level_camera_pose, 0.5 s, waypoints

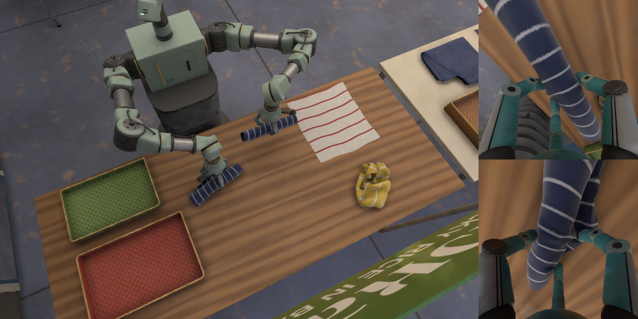R -89 1168 388, 7 98 -17, -41 18 90, 74, tips 0 -45 146, 39 23 146, -38 23 146. L 132 1067 588, 1 100 -3, 41 -3 -91, 45, tips 0 39 148, 19 -18 145, -19 -18 144. Base. Camera 1203, 0 93 37, 100 -1 0
R478792347507598483459518590074t500500500i500500500m500500500 L533767397501600497541497409045t500500500i500500500m500500500 B500500500

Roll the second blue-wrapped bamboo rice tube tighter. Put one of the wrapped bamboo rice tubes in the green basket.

R473792357507598484459518590073t500502500 L533766397501600497541496409031t500480494i492511495m508512495
